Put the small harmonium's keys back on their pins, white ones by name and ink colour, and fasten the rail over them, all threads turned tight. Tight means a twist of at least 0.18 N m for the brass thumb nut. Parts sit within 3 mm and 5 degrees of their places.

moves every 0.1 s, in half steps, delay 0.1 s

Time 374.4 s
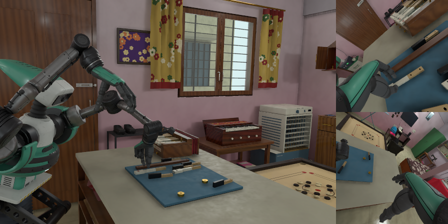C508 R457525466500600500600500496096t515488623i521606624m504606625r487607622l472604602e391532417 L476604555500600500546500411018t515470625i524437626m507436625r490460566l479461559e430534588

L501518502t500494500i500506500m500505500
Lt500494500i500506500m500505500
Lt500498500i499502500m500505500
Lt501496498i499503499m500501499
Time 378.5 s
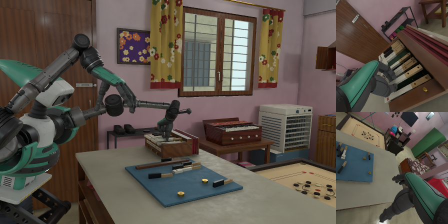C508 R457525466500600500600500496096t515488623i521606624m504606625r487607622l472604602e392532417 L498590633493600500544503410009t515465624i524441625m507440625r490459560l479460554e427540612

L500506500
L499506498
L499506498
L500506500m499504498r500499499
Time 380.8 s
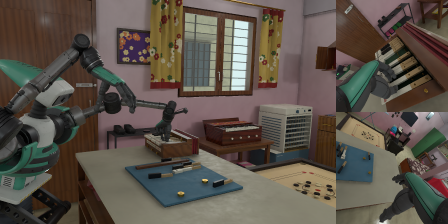C508 R457525466500600500600500496096t515488623i521606624m504606625r487607622l472604602e392532417 L498593633504600496545494411018t514471625i524437625m506437624r490458559l479460554e423538619

L498500505
L498494505i501497501m500495502
L498480505
L497466504m500496502
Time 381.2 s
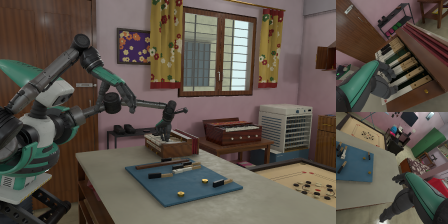C508 R457525466500600500600500496096t515488623i521606624m504606625r487607622l472604602e392532417 L498591634504600495545494411021t514471625i524435625m506434625r490458559l479460554e422537620

L497462499i500500501m500500501r500500501l500500501
L499468498t501500500m500503500r500502503l500500502
L502480499i499501500r500501505
L500492500r500501505l500500502
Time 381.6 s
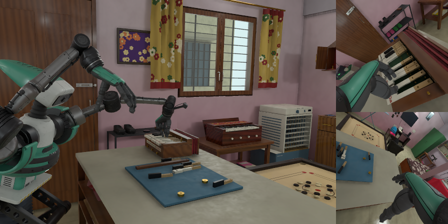C508 R457525466500600500600500496096t515488623i521606624m504606625r487607622l472604602e392532417 L497585634504600495545494411021t515471625i524435626m506434626r490460561l478460555e422536619

Lr500500503
Lr500500502l500500502
hold
Ll500500502
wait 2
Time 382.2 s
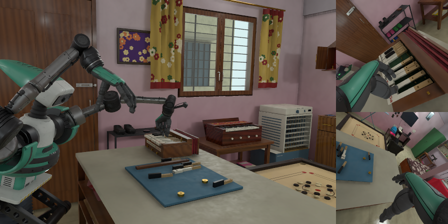C508 R457525466500600500600500496096t515488623i521606624m504606625r487607622l472604602e392532417 L498585634504600495545494411020t515471625i523435625m506435626r490460566l478460558e422535619

L494484501500506500500t500499500i500501500m501501500l501501501e490482502
L487468500503512501500e480472509
L477448498504518503500m500501500
L471438498504524503500
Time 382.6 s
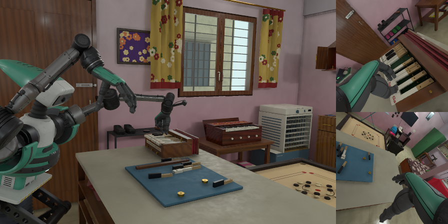C508 R457525466500600500600500496096t515488623i521606624m504606625r487607622l472604602e392532417 L496580634503600496540495409019t515470625i523436625m507436626r490460566l479461560e420532620

L469434499504526503500
L471440498505524502500
L477456498505520502500
L482474500504514503500
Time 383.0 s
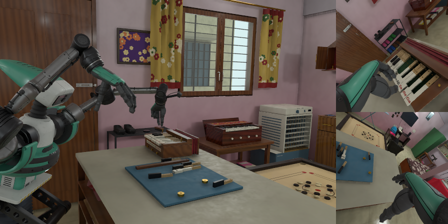C508 R457525466500600500600500496096t515488623i521606624m504606625r487607622l472604602e392532417 L490567633501600499523499403018t515470625i523436625m506437625r490460566l479461560e412526625

L491490500
L496496502501502502500
L500500500
hold
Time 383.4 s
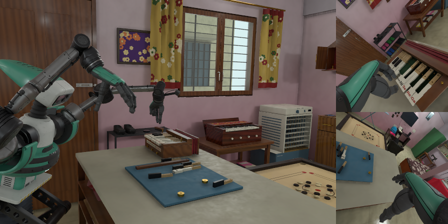C508 R457525466500600500600500496096t515488623i521606624m504606625r487607622l472604602e392532417 L488565633500600500519500402018t515470625i523436625m506437625r490460566l479461560e410524627

hold
hold
B501499500
B503495501
B506488501
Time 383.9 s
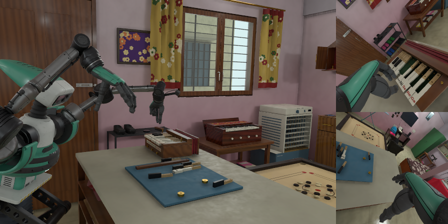C508 R457525466500600500600500496096t515488623i521606624m504606625r487607622l472604602e392532416 L488565633500600500519500402018t515470625i523436625m506437625r490460566l479461560e410524626

B510481502
B514475502
B517469503
B519463503
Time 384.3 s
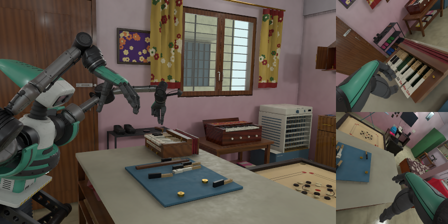C508 R462525458500600500600500497096t515488623i521606624m504606625r487607622l472604602e396532410 L492565625500600500519500402018t515470625i523436625m506437625r490460566l479461560e413524620

B522458504
B525454504
B528450504
B529446505
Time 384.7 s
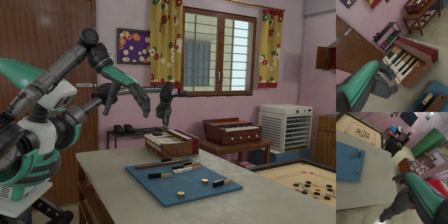C508 R471525441500600500600500498096t515488623i521606624m504606625r487607622l472604602e405532393 L500565608500600500520500402018t515470625i523436625m506437625r490460566l479461560e420524603

B531442505
B533439505
B534437505
B535436506
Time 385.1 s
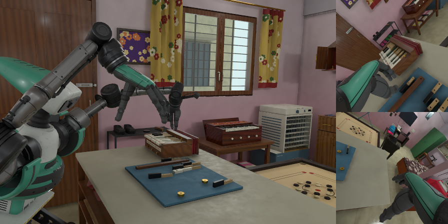C508 R485525417500600500600500499096t515488623i521606624m504606625r487607622l472604602e419532369 L511565585500600500522500402018t515470625i523436625m506437625r490460566l479461560e432524580

B536435506
B536434506
B535434506
B534436506
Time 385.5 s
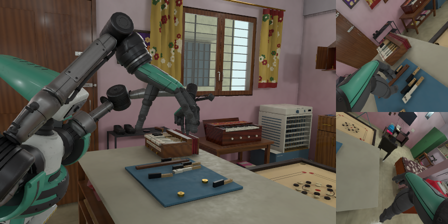C508 R502525392500600500600500501096t515488623i521606624m504606625r487607622l472604602e436532343 L524566560500600500523500403018t515470625i523436625m506437625r490460566l479461560e445524553

B534438505
B533440505
B531443505
B529446505
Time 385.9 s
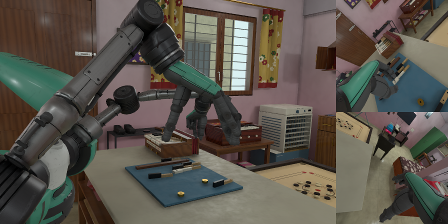C508 R517525368500600500600500503096t515488623i521606624m504606625r487607622l472604602e452532317 L537565536500600500525500403018t515470625i523436625m506437625r490460566l479461560e457524528

B527450505
B524455504
B522460503
B519465503
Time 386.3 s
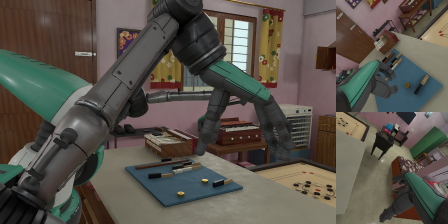C508 R530526347500600500600500504096t515488623i521606624m504606625r487607622l472604602e468532293 L548565516500600500526501404018t515470625i523436625m506437625r490460566l479461560e470524504

B516470503
B512477502
B509483501
B506489501
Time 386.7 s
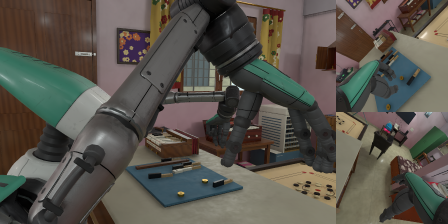C508 R536526338500600500600500505096t515488623i521606624m504606625r487607622l472604602e474532285 L553565507500600501527501404018t515470625i523436625m506437625r490460566l479461560e475524495

hold
hold
hold
hold
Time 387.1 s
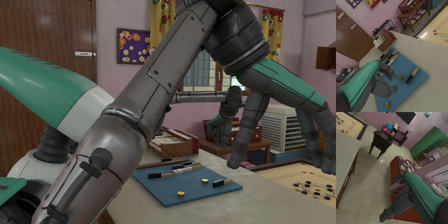C508 R537525337500600500600500505096t515488623i521606624m504606625r487607622l472604602e476532282 L554565506500600500527500404018t515470625i523436625m506437625r490460566l479461560e476524493

hold
hold
L502516508500494500500
L503534516500488500500
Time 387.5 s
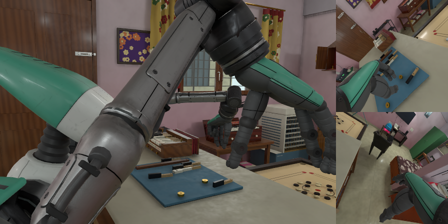C508 R537525337500600500600500505096t515488623i521606624m504606625r487607622l472604602e476532282 L554566506500600500527500404018t515470625i523436625m506437625r490460566l479461560e476524493

L506558526500482500500
L509572533500478500500
L512588539500474500500
L512594541499470498500
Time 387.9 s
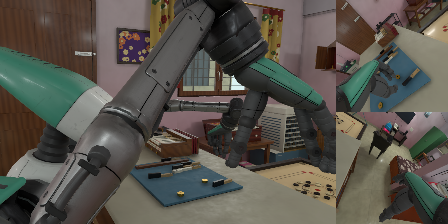C508 R537525337500600500600500505096t515488623i521606624m504606625r487607622l472604602e476532282 L555579512499600500541500409018t515470625i523436625m506437625r490460566l479461560e480529493

L509588538499472498500
L506572531500478500500
L506552522500484500500
L504534514500490500500
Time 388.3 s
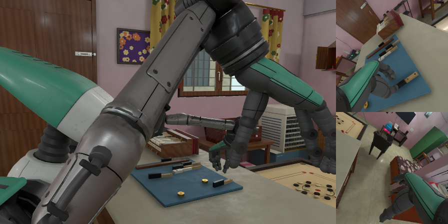C508 R537525337500600500600500505096t515488623i521606624m504606625r487607622l472604602e476532282 L557596519500600500557500418018t515470625i523436625m506437625r490460566l479461560e486539492

L501516506502494499500
L499506503
hold
hold
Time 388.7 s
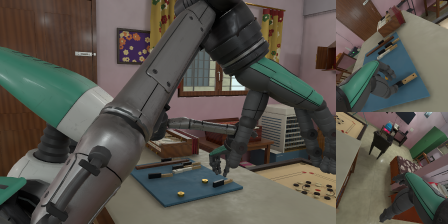C508 R537525337500600500600500505096t515488623i521606624m504606625r487607622l472604602e476532282 L557600521500600501560501420018t515470625i523436625m506437625r490460566l479461560e488543491

L500498500
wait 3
L499514498
L498530496
L498538496
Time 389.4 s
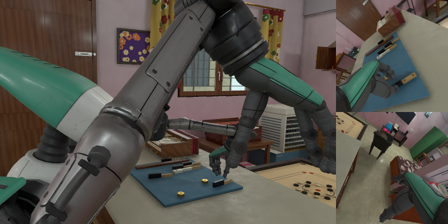C508 R537525337500600500600500505096t515488623i521606624m504606625r487607622l472604602e476532282 L557601520500600501560501420018t515470625i523436625m506437625r490460566l479461560e488543491

L500530500t500496500i500503500m500503500
L500518500t500494500i500505500m500505500
Lt500494500i500505500m500505500
Lt500494500i500506500m500506500
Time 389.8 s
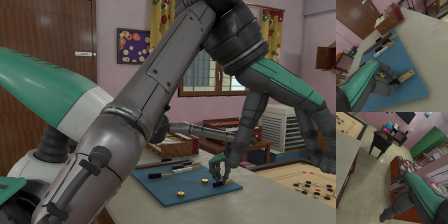C508 R537525337500600500600500505096t515488623i521606624m504606625r487607622l472604602e476532282 L557607520500600501560501420010t515466625i524440626m506441626r490460566l479461560e488546492

Lt500497499i500501499m500501499
Lt500493497i499503498m500503498r500500498l500500498
L500498500m500502498r500500497
L497482504t501492498m500504499r500500497l501500497
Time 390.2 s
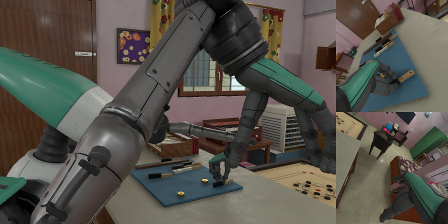C508 R537525337500600500600500505096t515488623i521606624m504606625r487607622l472604602e476532282 L557607520500600501560501420008t515465625i523441625m506441625r490460565l479461558e488546492

L492464511498502501500r500500497
L484450527r500500497l500500498
L475442545498504501500
L467432562498506501500i500504499r500499498l500499498
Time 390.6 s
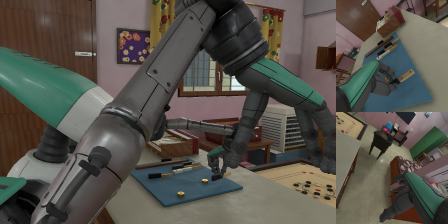C508 R537525337500600500600500505096t515488623i521606624m504606625r487607622l472604602e476532282 L555599524500600500559500419008t515464625i523441625m506441626r490460561l479461556e486543494

L461424572499508503500
L456422576499508503500
L457422578501506502500m500504498r500499499
L459426577501506502500
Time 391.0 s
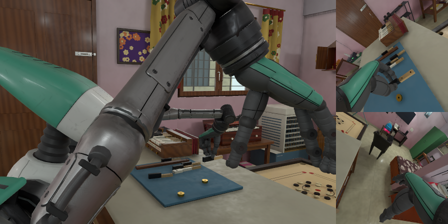C508 R537525337500600500600500505096t515488623i521606624m504606625r487607622l472604602e476532282 L547584539498600498554500416008t515464625i524441625m506441626r490459560l479460554e479539499

L461430572499506503500
L465438563499506503500
L471448551501506502500
L479462536
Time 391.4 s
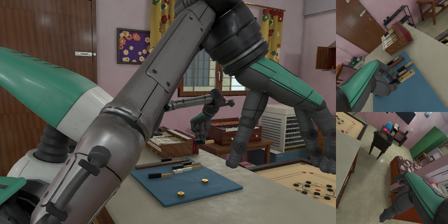C508 R537525337500600500600500505096t515488623i521606624m504606625r487607622l472604602e476532282 L538568554496600497550500413008t515465625i524441625m507442626r490459559l479460554e475535501

L485474525501502502500
L494486511
L500496504
hold
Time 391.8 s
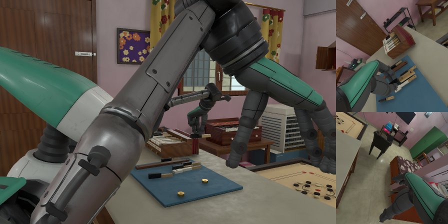C508 R537525337500600500600500505096t515488623i521606624m504606625r487607622l472604602e476532282 L537565558496600498549500413008t515465625i524441625m507442626r490459559l479460554e476535500

hold
hold
B498503500
B495508499
B492514497
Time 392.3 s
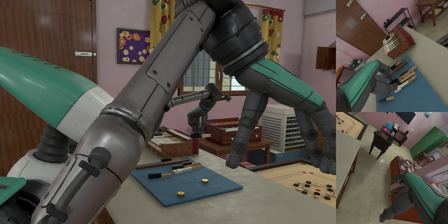C508 R537526337500600500600500505096t515488623i521606624m504606625r487607622l472604602e476532282 L537565558495600498549501413008t515465625i524441625m507442626r490459559l479460554e476535500

L495500504 B489520496
B486525495
B483530495
B481534494
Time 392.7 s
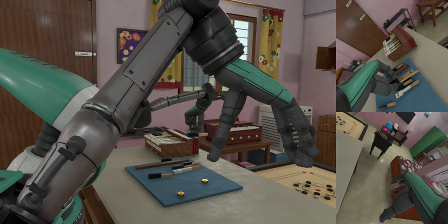C508 R531525344500600500600500503096t515488623i521606624m504606625r487607622l472604602e470532289 L533565566496600498548500412008t515465625i524441625m507442626r490459559l479460554e472535507

B478539493
B476542492
B475545492
B474547492
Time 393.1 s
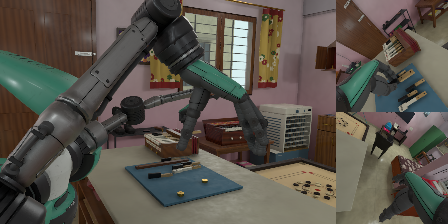C508 R520525358500600500600500501096t515488623i521606624m504606625r487607622l472604602e458532304 L526565579496600498546500411008t515465625i524441625m507442626r490459559l479460554e465535521

B473549491
B472549491
B472549491
B472549491
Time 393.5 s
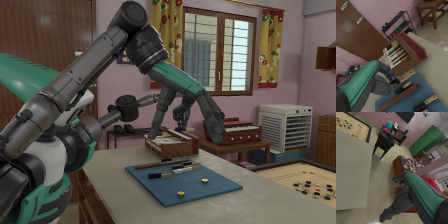C508 R506525376500600500600500499096t515488623i521606624m504606625r487607622l472604602e444532322 L519565597495600498544500410008t515465625i524441625m507442626r490459559l479460554e456535540

B473548491
B474546491
B476544492
B478541493
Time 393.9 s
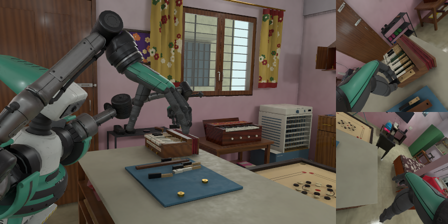C508 R494525393500600500600500496096t515488623i521606624m504606625r487607622l472604602e430532341 L512565614496600498542500409008t515465625i524441625m507442626r490459559l479460554e448535558

B480536494
B482531494
B484527495
B487522496
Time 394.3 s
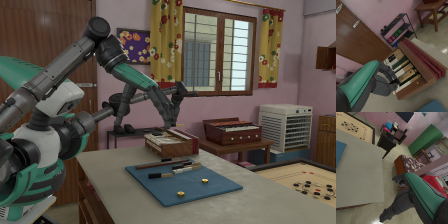C508 R484525407500600500600500494096t515488623i521606624m504606625r487607622l472604602e418532359 L507565627496600498540500408008t515465625i524441625m507442626r490459559l479460554e441535576

B490517497
B494511498
B497505499
hold
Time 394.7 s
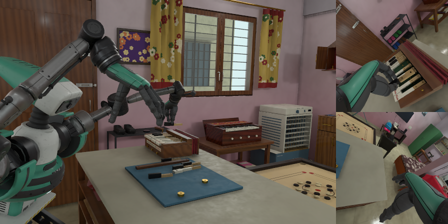C508 R481525412500600500600500494096t515488623i521606624m504606625r487607622l472604602e414532364 L505565632496600498539500408008t515465625i524441625m507442626r490459559l479460554e439535580

hold
hold
Lt502492498i499503500
hold
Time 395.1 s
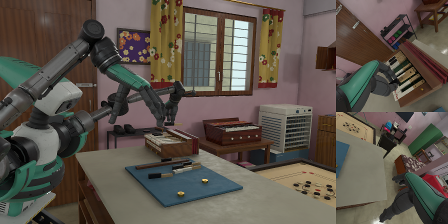C508 R481525411500600500600500493096t515488623i521606624m504606625r487607622l472604602e414532364 L505565631495600498539500408008t515465625i524441625m507442626r490459559l479460554e439535580

hold
hold
L497520499
L495544498
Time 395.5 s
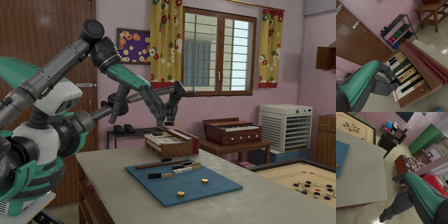C508 R481525411500600500600500494096t515488623i521606624m504606625r487607622l472604602e414532364 L505566631495600498539500408008t516464625i524440626m507442626r490459559l479460554e438535581

L494566501500498500500
L494574501
L495566498500498500500t500493498m499504498
L495548498
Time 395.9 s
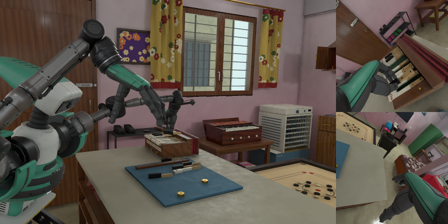C508 R481525412500600500600500494096t515488623i521606624m504606625r487607622l472604602e414532364 L504579631495600499540501408008t516464625i524440626m507442626r490459559l479460554e434539587

L497524499
hold
hold
hold
hold
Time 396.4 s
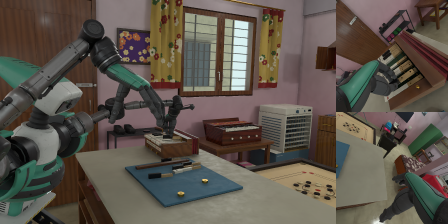C508 R481525412500600500600500494096t515488623i521606624m504606625r487607622l472604602e414532364 L504584631495600498541500409008t516464625i524440626m506442625r490459559l479460554e433541589

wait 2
L504506500499504498500
L510510502499506498500
L510512502499506498500
L510510502499506498500t499493498m500503499
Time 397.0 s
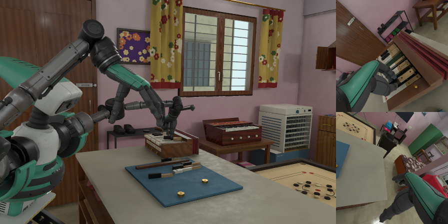C508 R481525412500600500600500494096t515488623i521606624m504606625r487607622l472604602e414532364 L505586631496600498538500408008t516464625i524440626m506442625r490459559l479460554e433542589

L505508502
L500506500
L498504501
L498504501
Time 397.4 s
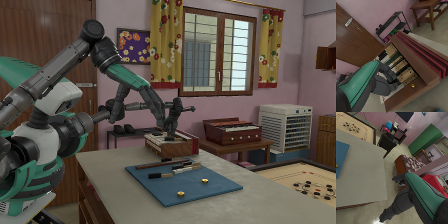C508 R481525412500600500600500494096t515488623i521606624m504606625r487607622l472604602e414532364 L506587632497600498536499407008t515464625i524441626m506441626r490459559l479460554e433543589

L498506501
L498506501500498500500
L500506500
L503506496498498501500
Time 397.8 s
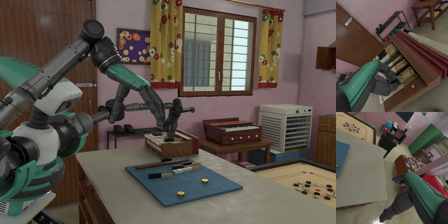C508 R481525412500600500600500494096t515488623i521606624m504606625r487607622l472604602e414532364 L506589632497600498537499407008t515464625i523441626m506441626r490459559l479460554e433543589

L501508497
L500508500
hold
hold
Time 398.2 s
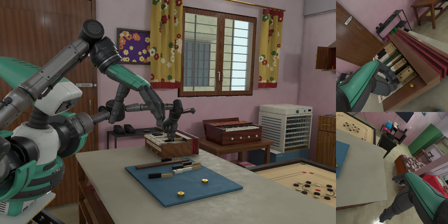C508 R481525412500600500600500494096t515488623i521606624m504606625r487607622l472604602e414532364 L506590631497600497537499407008t514464625i523441626m506441626r490459559l479460554e434544589

hold
hold
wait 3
L501496502498498505500
L501490502494498511500t502494498i500504498m500505498
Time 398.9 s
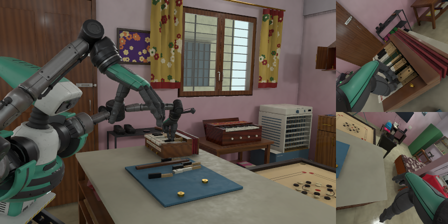C508 R481525412500600500600500494096t515488623i521606624m504606625r487607622l472604602e414532364 L506590631496600497538499407008t514464625i523441626m506441626r490459559l479460554e434544589

L501488502494498511500
L500488500495500509500
L499490498496500506500
hold
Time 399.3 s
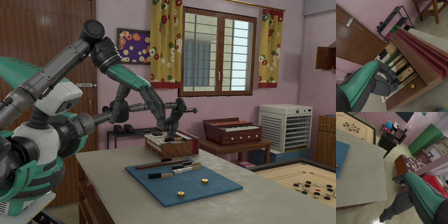C508 R481525412500600500600500493096t515488623i521606624m504606625r487607622l472604602e414532364 L506587632488599493539498408008t516465625i524441625m506442626r490459559l479460554e440544583

hold
hold
hold
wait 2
L501500502500502504500
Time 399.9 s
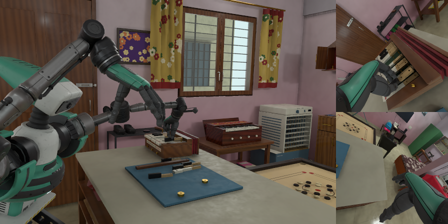C508 R481525412500600500600500494096t515488623i521606624m504606625r487607622l472604602e414532364 L506587631488599493539498408008t516465625i524441625m506442626r490459559l479460554e440544583

L504498503498502510500
L505498502498502510500
L504500500499502507500
L500500500500502504500
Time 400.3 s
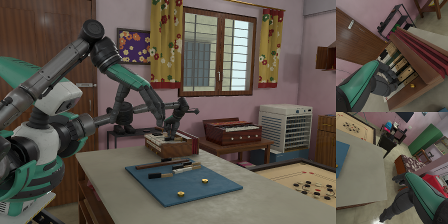C508 R481525412500600500600500493096t515488623i521606624m504606625r487607622l472604602e414532364 L506587632482598492538499407008t516465625i524441625m506442626r490459559l479460554e445546578

L498502501
L496504502
L498506501
L498506501500498500500
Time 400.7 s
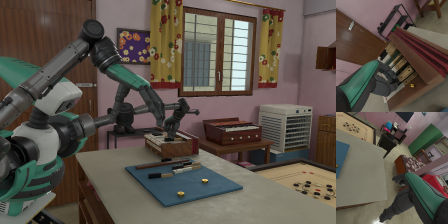C508 R481525412500600500600500494096t515488623i521606624m504606625r487607622l472604602e414532364 L506588632481598492537499407008t516465625i524441625m506442626r490459559l479460554e447547577

L500506500
L501506497500498500500
L501506497500498500500
L500506500500498500500
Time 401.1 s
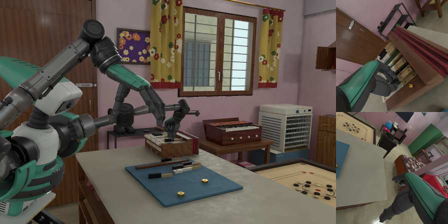C508 R481525412500600500600500494096t515488623i521606624m504606625r487607622l472604602e414532364 L506589632481598491538499408008t516465625i524441625m506442626r490459559l479460554e447547577

L500506500
hold
hold
hold
hold
